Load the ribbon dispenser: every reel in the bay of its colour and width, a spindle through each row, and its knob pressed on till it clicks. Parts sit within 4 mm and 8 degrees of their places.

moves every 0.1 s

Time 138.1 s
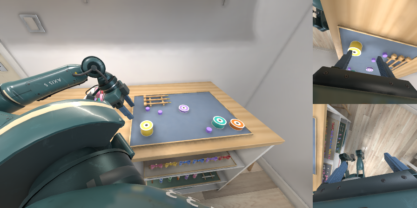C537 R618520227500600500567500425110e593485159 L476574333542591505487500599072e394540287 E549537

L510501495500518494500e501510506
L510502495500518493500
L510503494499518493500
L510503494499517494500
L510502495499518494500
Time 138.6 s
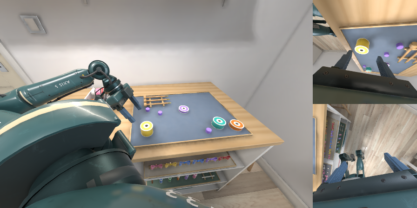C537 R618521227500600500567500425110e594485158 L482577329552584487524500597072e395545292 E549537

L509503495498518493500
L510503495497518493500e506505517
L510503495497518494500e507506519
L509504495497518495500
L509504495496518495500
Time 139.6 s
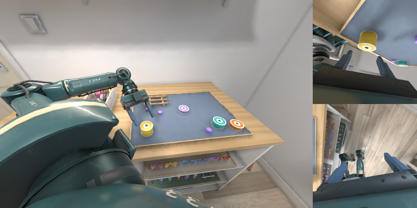C537 R618521227500600500567500425110e594485159 L491581325546569444577500563072e404544313 E549537

L501505499498508498500
hold
L500500500
hold
hold
hold
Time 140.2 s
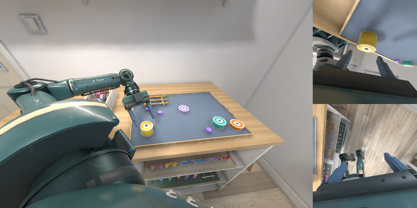C537 R618521227500600500567500425110e594485159 L492582324543567439582500558072e406544316 E549537

L500508501
L500517503
L499523502e503502503
L500524501e501502502
L500521500e503501503
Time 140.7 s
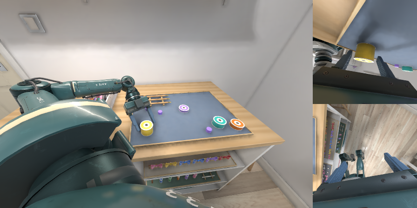C537 R618520227500600500567500425110e593485159 L492591325543567439582500558072e407543317 E549537

L500515500
L500510500
L500506500
hold
hold
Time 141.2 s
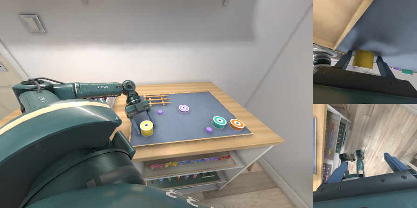C537 R618520227500600500567500425110e593485159 L492596325543567439582500558072e407543317 E549537

L500500500500500500460
L500500500500500500460
L500500500500500500460
L500500500500500500460
L500500500500500500490
L500500500500500500490
L500500500500500500490
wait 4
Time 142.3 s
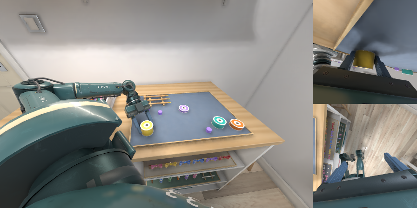C537 R618520227500600500567500425110e593485159 L492596325543567439582500558056e407543317 E549537

L499491501501498501500
L497483501502495501500
L495483501503489502500
L495486502504485504500
L494488503504483505500
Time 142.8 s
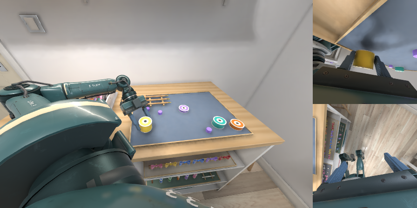C537 R618520227500600500567500425110e594485159 L490589326549571449572500569056e403544310 E549537

L493489503504482506500
L492489503503482506500e489503477
L491490503503482506500
L490490504503482506500
L490491504503482506500
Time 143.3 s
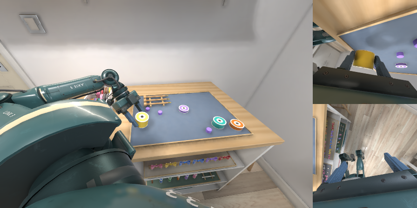C537 R618521227500600500567500425110e594485159 L486584327553580472544502590056e397544298 E549537

L490492504502482506500
L489492504501483507500
L489492504501483507500e496497487
L489493504501482507500e496497487
L489494504500482507500e496495489
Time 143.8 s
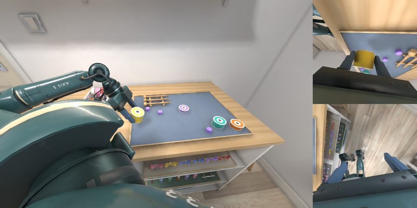C537 R618520227500600500567500425110e593485159 L480579330549587492512503599056e394542289 E549537

L489494504499482507500e497493491
L488494504499482507500e498494491
L488494504499482507500
L489495504498482507500
L489495504498482506500
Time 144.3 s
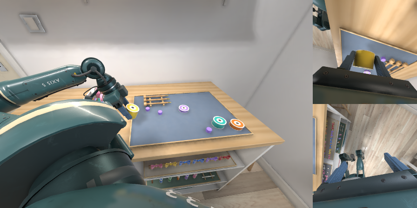C537 R618520227500600500567500425110e593485159 L473576332537593505477504597056e393537286 E549537

L488495504498483506500
L488495504497482506500
L489496504496482506500
L489496504496482506500
L489496504496482506500e501494505
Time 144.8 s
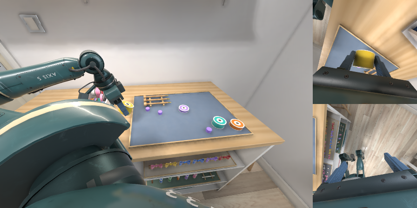C537 R618520227500600500567500425110e593485159 L467573334524597510446505584056e394531286 E549537

L489496504495482505500e502494506
L489496505495482505500
L489497504495483505500
L489497504495483504500
L489497505494482503500
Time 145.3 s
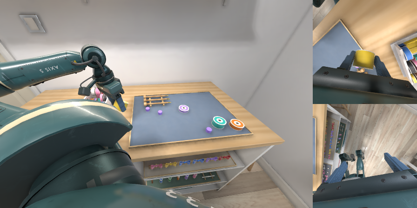C537 R618520227500600500567500425110e593485159 L461571336512599506421506560056e395527288 E549537

L489497505494482503500
L490497504493482503500
L490497504493482502500
L489498505494482502500e502496503
L489498505494482502500
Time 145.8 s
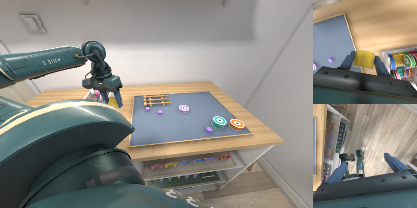C537 R618520227500600500567500425110e593485159 L456570338507600498406508532056e396523290 E549537

L490498505493482501500
L490498505493483500500
L489498505493482500500
L489498505493482500500
L489498505493482499500
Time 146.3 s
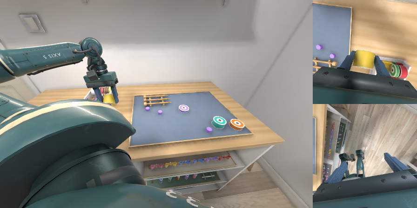C537 R618520227500600500567500425110e593485159 L449569341509599487401509494056e397520291 E549537

L490498506494482498500
L490498506494482498500e499500498
L490499506494483498500
L490499506494483497500
L489499506494482497500
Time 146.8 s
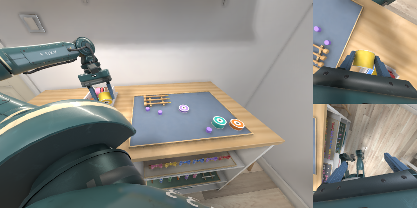C537 R618520227500600500567500425110e593485159 L444568345519596480409510461056e397519290 E549537

L489499506494482496500
L490499507495482496500
L489499507495482496500
L489500507495482495500
L490500507495482495500e498503495
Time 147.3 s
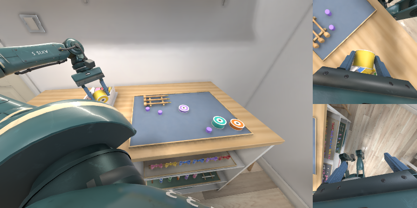C537 R618520227500600500567500425110e593485159 L438568348534592479428511431056e397518288 E549537

L490500507496482494500e497505494
L489500507497483494500e497504493
L488500507497482494500
L489500507497482494500
L489501507498482494500
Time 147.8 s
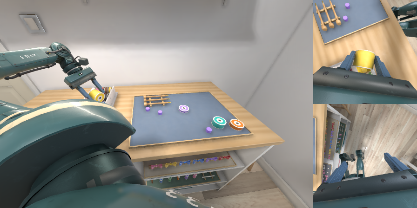C537 R618521227500600500567500425110e594485159 L432568352550585488457512411056e396520284 E549537

L488502507498482494500
L488502507498482493500
L489502508499483493500
L489503508500482493500e497508487
L489504507500482493500e496511486
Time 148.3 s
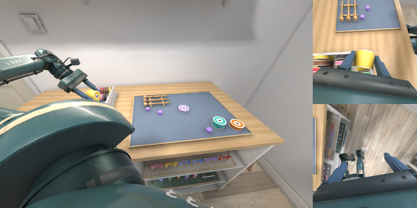C537 R618520227500600500567500425110e593485159 L426569356562578505491513401056e394522278 E549537

L491505505500484494500e497509486
L494506504501487495500
L497504502501492497500
hold
L500500500
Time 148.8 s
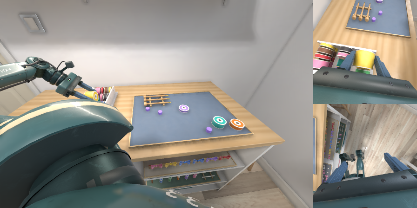C537 R618520227500600500567500425110e593485159 L423571358566573518512514402056e393525273 E549537

hold
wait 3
L500503500
L500508499499501501500
L500513500
L500516500
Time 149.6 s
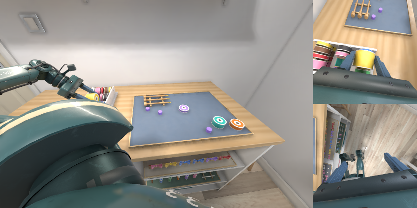C537 R618520227500600500567500425110e593485159 L423576357565574517510513401056e393526274 E549537

L500518500
L500518500
L500516500
L500513500
L500511500
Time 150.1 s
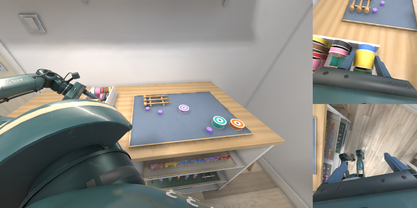C537 R618520227500600500567500425110e593485159 L423584357565574517510513401056e393529275 E549537

L500510500
L499508500
L499506500
L500504500
L500502500
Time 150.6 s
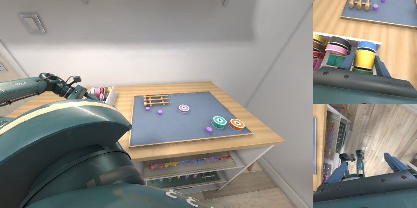C537 R618520227500600500567500425110e593485159 L423588357565574517510513401056e393530276 E549537

hold
hold
L500501500500500500516
hold
hold
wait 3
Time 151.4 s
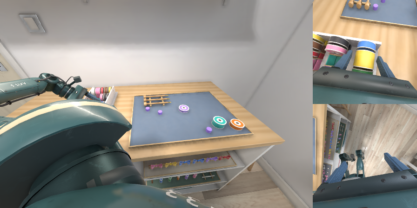C537 R618520227500600500567500425110e593485159 L423588357565574517510513401072e393530275 E549537

L500488500e500499498
L502477500500502501500
L510477498500507504500
L520483497499513506500
L527489496499517507500
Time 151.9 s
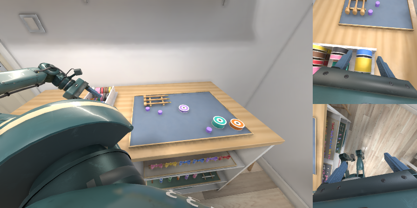C537 R618520227500600500567500425110e593485159 L427579357563577510500513401072e393525277 E549537

L530492496500518507500
L531494496501518507500
L531495495501517507500e504496518
L531496495502517507500
L531497495502518507500
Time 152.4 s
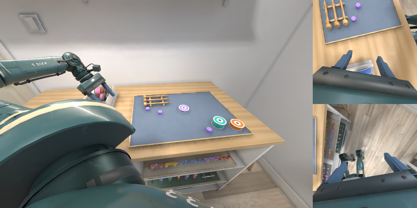C537 R618520227500600500567500425110e593485159 L443576355552585492465512407072e396521287 E549537

L531497495502518507500
L532497496503518507500
L531498496504517507500
L531499495504517506500
L531499495505518506500e508507524
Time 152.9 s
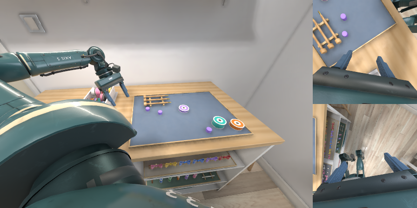C537 R618520227500600500567500425110e593485159 L460574352535592483435510425072e400520299 E549537

L532499495505518505500
L532499496505517505500
L531499496506517505500
L531499495506518504500
L531500495506518504500
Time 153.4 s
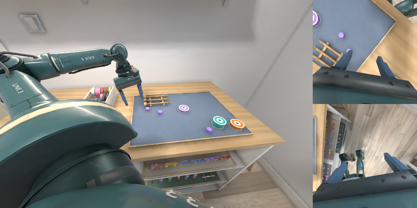C537 R618520227500600500567500425110e593485159 L478574350520597483413509452072e407526315 E549537

L531500496507517503500
L532500495507517503500
L531500495507517503500
L531500496507518502500
L531500496508518501500
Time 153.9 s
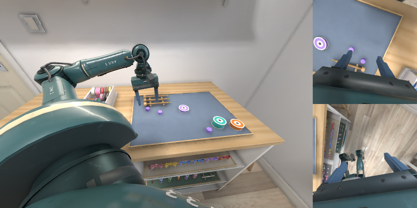C537 R618520227500600500567500425110e593485159 L495574348509599491402508484072e420537331 E549537

L532500495508517501500
L531501495508517501500
L531501496508518500500
L531501495507518499500
L532501495507517499500e530510512
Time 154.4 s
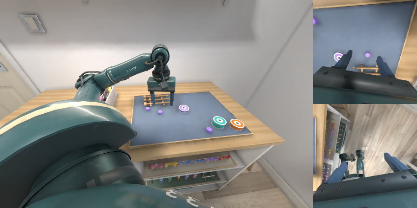C537 R618520227500600500567500425110e593485159 L512574345508600503402507519072e439548342 E549537

L532501496508517498500e527503510
L531501496508518498500e525501508
L531501495507518497500e524503507
L531501495507517496500
L531501496507517496500
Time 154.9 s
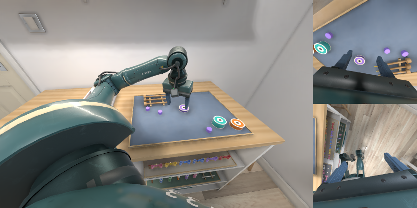C537 R618520227500600500567500425110e593485159 L529574343515598514414506550072e453549346 E549537

L531501496507517496500
L531502496506517495500
L532502495506518495500
L532502495506518494500
L531501496506518494500
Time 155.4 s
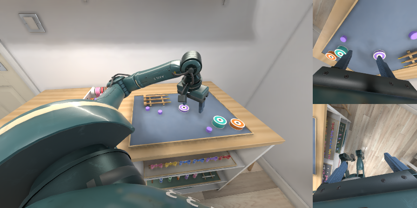C537 R618520227500600500567500425110e593485159 L546575341528594518436504577072e464552347 E549537

L530502496505517494500
L531502495504517493500
L532503495504518493500
L531503496504517492500
L531502496503517492500
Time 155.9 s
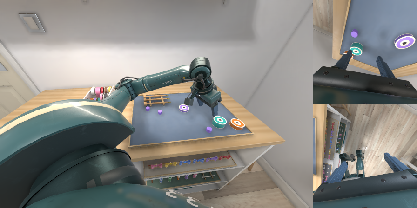C537 R618520227500600500567500425110e593485159 L563576338545588514465503594072e471556347 E549537

L531502496503517492500
L531503496502517492500
L531503496502518492500
L531503496501518492500
L531503495501517491500
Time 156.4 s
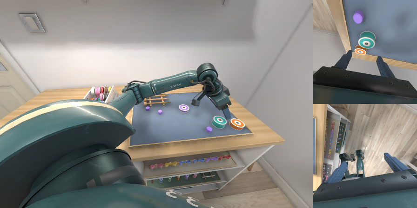C537 R618520227500600500567500425110e593485159 L580578336559581499498502600072e478560345 E549537

L531504495500517491500
L530505495499517492500
L530506496499517492500
L529507496499517492500
L525509497499516492500
